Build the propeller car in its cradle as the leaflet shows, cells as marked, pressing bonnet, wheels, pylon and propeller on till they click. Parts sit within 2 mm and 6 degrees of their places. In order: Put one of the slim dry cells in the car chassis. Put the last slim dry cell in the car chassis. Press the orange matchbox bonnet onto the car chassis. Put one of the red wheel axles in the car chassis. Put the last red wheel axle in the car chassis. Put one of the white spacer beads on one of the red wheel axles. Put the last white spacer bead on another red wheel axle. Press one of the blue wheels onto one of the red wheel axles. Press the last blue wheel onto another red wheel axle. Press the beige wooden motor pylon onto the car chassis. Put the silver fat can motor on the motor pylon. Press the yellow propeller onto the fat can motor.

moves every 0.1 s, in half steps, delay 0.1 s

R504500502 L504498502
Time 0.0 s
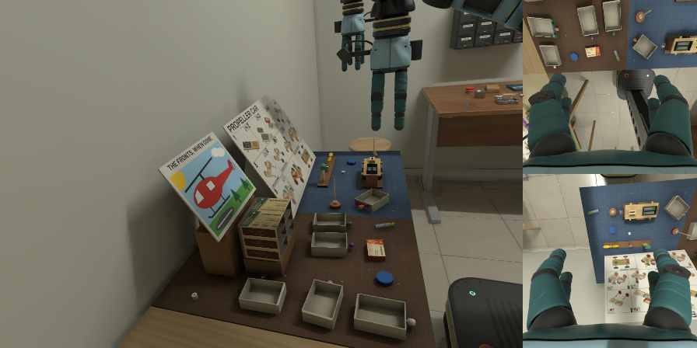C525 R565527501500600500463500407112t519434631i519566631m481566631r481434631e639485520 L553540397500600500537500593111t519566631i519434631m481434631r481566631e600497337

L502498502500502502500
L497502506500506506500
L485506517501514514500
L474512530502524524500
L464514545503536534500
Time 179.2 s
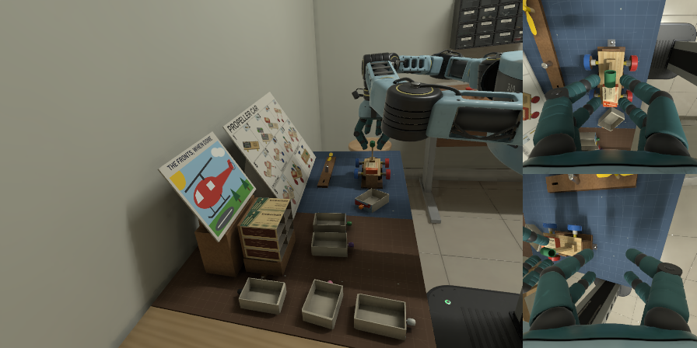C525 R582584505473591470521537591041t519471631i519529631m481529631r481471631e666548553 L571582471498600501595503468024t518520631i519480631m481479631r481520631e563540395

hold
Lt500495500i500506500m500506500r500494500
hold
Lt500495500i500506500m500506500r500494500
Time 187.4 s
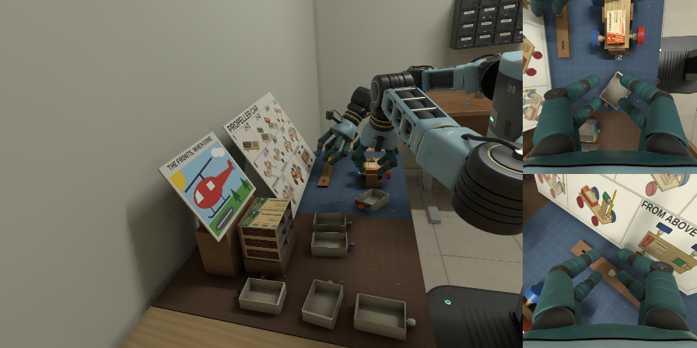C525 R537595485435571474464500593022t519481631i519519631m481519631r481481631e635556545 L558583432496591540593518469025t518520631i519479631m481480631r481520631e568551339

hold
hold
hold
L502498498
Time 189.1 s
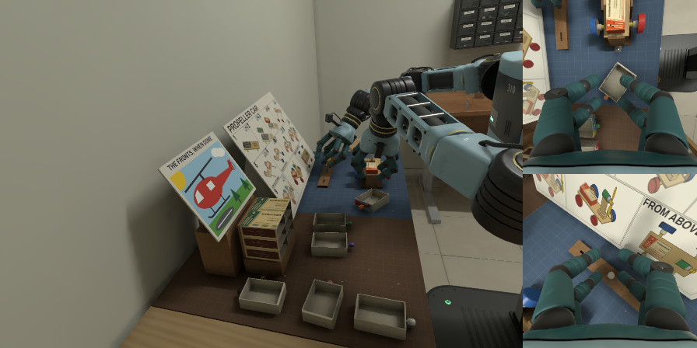C525 R536598485434571474463500593022t519481631i519519631m481519631r481481631e634557545 L557584429496591541593518469025t518520631i519479631m481480631r481520631e571552333

R500512500
hold
hold
hold
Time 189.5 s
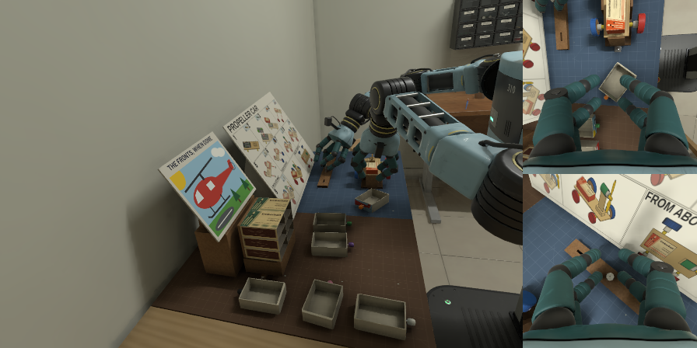C525 R536600485434571474463500593022t519481631i519519631m481519631r481481631e634558544 L557584429496591541593518469025t518520631i519479631m481480631r481520631e571552333

Rt500506500i500495500m500495500r500505500
hold
Rt500506500i500495500m500495500
R502500500t500502499i500498499m500498499
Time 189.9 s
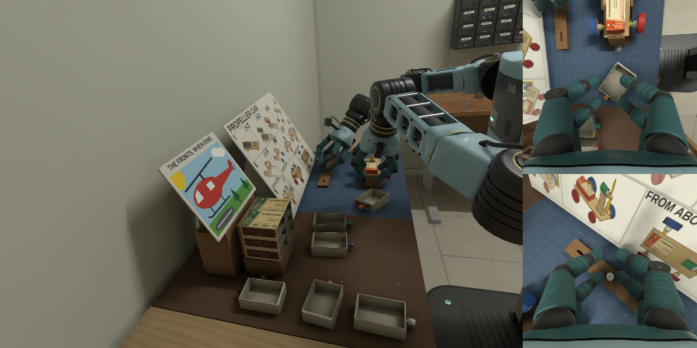C525 R536600485434571474463500593013t519486631i519515631m481515631r481485631e634558544 L557584429496591541593517469025t518520631i519479631m481480631r481520631e571552333

Rt500505498i500493498m500493498r500507498
Rt500502499i500498499m500498499r500502499
Rt500504499i500495498m500494498r500505498
Rr500505498
Ri500497499
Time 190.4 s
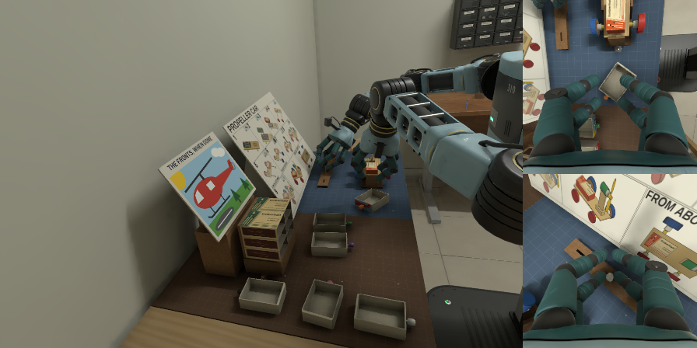C525 R536600485434571474463500593003t519491630i519510629m481512630r481487630e634558544 L557584429496591541593518469025t518520631i519479631m481480631r481520631e571552333

Rt500496501i500503502m500500501r500501501
hold
hold
Rt500499501
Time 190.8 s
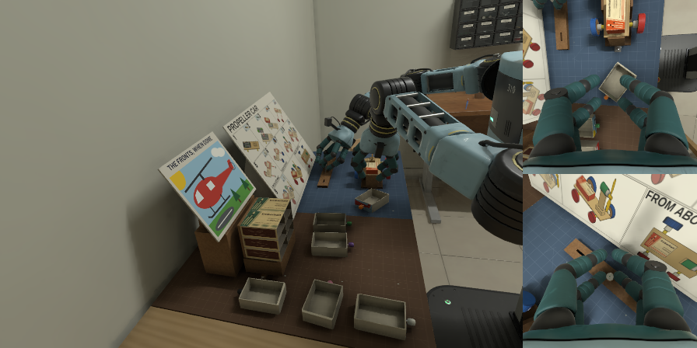C525 R536600485434571474463500593006t519488630i519511630m481513631r481487631e634558544 L557584429496591541593518469025t518520631i519479631m481480631r481520631e571552333

R506486500502508496500r500502500 Lt500496500i500505500m500505500r500496500
R514462500504520488500e486472496
R528446501507538474500m500498500 Lt500496500m500505500
R546450506509560458500r500502499 Lt500496500i500505500m500505500r500496500
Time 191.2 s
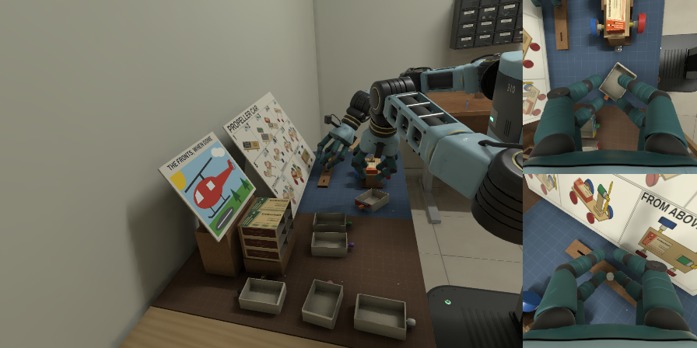C525 R537597485435573479469500595008t519488631i519512631m481513632r481487632e633557544 L557584429497591541593517469018t518517631i519483631m481483631r481517631e571552333

R556462510506578446500 L509496516t500496500m500505500
R560474512500588440500 L518492547500500498500t500496500i500504500m500505500r500496500
R558480512494590436500m500497499r500502499 L531488589500500490500t500496500i500505500m500505500r500496500
R556484514486592436500 L542484625499500482500t500496500m500505500
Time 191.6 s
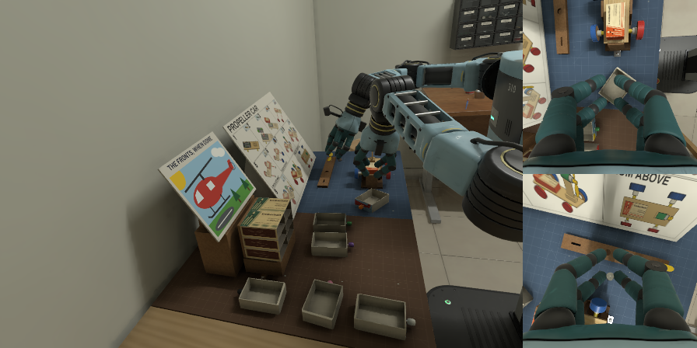C525 R546592487457590503512502599008t519488631i519512631m481513632r481487632e625550540 L558584433497591540593517469008t518512631i519488631m481489631r481513631e570552336

R554486514478592439500r500503499 L551486646499500478500t500495500i500505500m500505500r500496500
R553488514470592443500 L553492652499500476500t500495500i500505500m500505500e461496649
R553488514462590447500m500497498 L548506630501500480500t500495500i500505500r500496500e476500627
R552490514456590453500e519516515 L535524589r500496501
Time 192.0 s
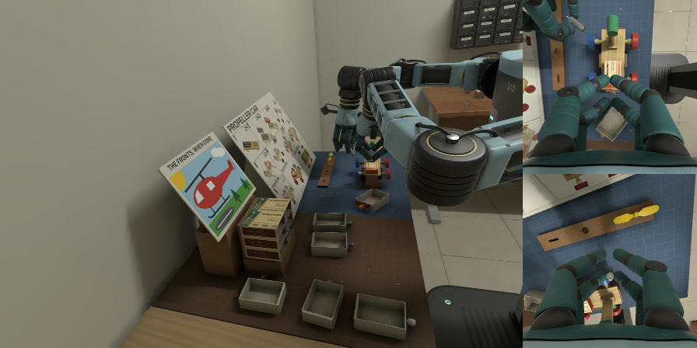C525 R555590490492600504561502579008t519488631i519512631m481513632r481487631e619547535 L565582457509592539595504468000t518507631i519493631m481494631r481509631e561552358

R555494516449590460500e537526531 L522530547502500494500
R555492516445590466500 Lm500503499r500499499
R559494516439590474500r500503498 L504510506t500495498i500508497m500507497r500495497
R563494518437592482500
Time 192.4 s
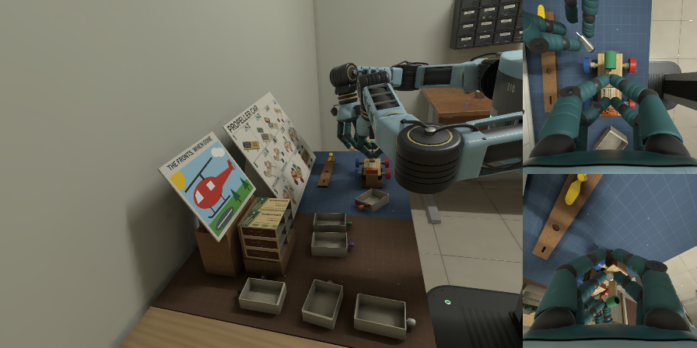C525 R564589492509596474592502538008t519488631i519512631m481512631r481487631e624551539 L569586465513591539595500468000t518506632i519493632m481494632r481508631e559552369

R569494516436592490500m500497499r500504498
R574496508434590498500 Li500507497
R562498494444578502500 L502498498
R535500475460556503500
